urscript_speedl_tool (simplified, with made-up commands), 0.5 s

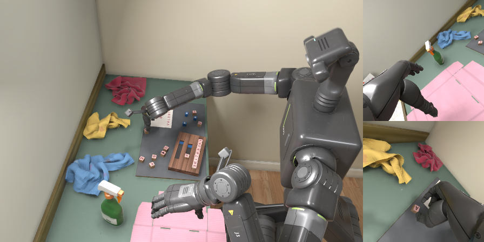R -78 959 938, 0 100 -1, -27 0 96, 15, tips 15 26 124, 16 68 125, 7 43 74, -10 40 66, -21 39 59. L 51 738 411, 0 100 0, 98 0 -22, 96, tips 15 12 123, 21 -106 124, 4 -106 125, -13 -107 122, -28 -104 102. Base. Camera 1014, 6 70 71, 100 -8 0

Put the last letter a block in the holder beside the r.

right: speedl(in_tool([0.002, 0.001, 0.047, 0.00, 0.00, 0.00]), a=5)
right: rq_move(216)
right: set_thumb([0.000, 0.000, 0.000])
right: set_index([0.000, 0.000, 0.000])
right: set_middle([0.000, 0.000, 0.000])
right: set_ring([0.000, 0.000, 0.000])
right: set_little([0.000, 0.000, 0.000])
left: speedl(in_tool([0.000, 0.000, 0.000, 0.00, 0.00, 0.00]), a=5)
left: rq_move(0)
left: set_thumb([0.000, 0.000, 0.000])
left: set_index([0.000, 0.000, 0.000])
left: set_middle([0.000, 0.000, 0.000])
left: set_ring([0.000, 0.000, 0.000])
left: set_little([0.000, 0.000, 0.000])
set_base([0.000, 0.000, 0.000])
